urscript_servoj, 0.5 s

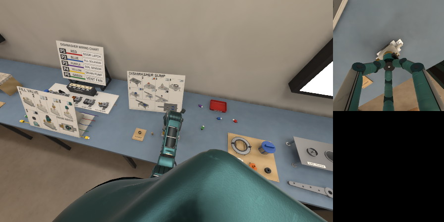R joints 59 17 85 12 -65 162, 333 -384 937, -1 1 -100, -74 67 1, 19, tips 0 -18 151, 17 10 152, -15 9 151. Torso joints 831. Base. Head -49 54. Camera 79 -54 1716, 38 -44 -81, -75 -66 0
servoj([1.0359, 0.2910, 1.4900, 0.2113, -1.1265, 2.8206])
rq_move(221)
set_thumb([0.000, -0.018, 0.151])
set_index([0.017, 0.010, 0.152])
set_middle([-0.015, 0.009, 0.151])
set_torso([0.831])
set_base([0.000, 0.000, 0.0000])
set_head([-0.8490, 0.9511])

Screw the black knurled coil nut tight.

servoj([1.0924, 0.3270, 1.4368, 0.4632, -1.2498, 2.3766])
rq_move(210)
set_thumb([0.000, -0.022, 0.151])
set_index([0.019, 0.011, 0.151])
set_middle([-0.018, 0.010, 0.152])
